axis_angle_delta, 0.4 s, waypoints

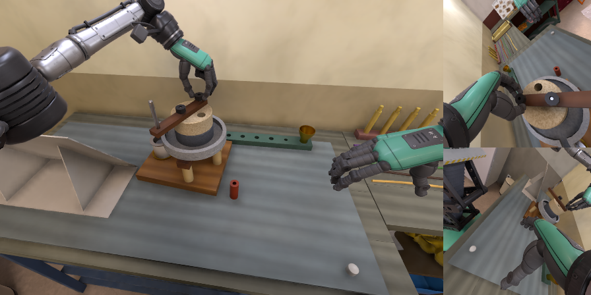R 383 -245 216, 0 0 -100, -1 100 0, 96, tips 15 -27 114, 21 120 115, 4 120 116, -13 121 113, -28 117 92. L 620 146 267, 1 1 -100, 1 100 1, 21, tips 17 -26 124, 25 -62 126, 7 -61 126, -10 -42 56, -22 -41 51. Base. Head 8 38. Camera 125 11 537, 72 11 -68, 14 -99 -1

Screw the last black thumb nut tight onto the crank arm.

right position: 0.0 0.0 0.0; thumb: 0.0 -0.1 -0.1; index: 0.0 0.0 0.0; middle: 0.0 0.0 0.0; ring: 0.0 0.0 0.0; little: 0.0 0.1 0.0
left position: -0.1 0.1 0.0; rotation: -0.02 0.03 1.00 10.3; gripper: 3.0; thumb: 0.0 0.6 0.0; index: 0.0 -0.6 0.0; middle: 0.0 -0.7 0.0; ring: 0.0 0.1 0.1; little: 0.0 0.1 0.1
base: 0.0 0.0 0.0
head: -0.1 -0.1
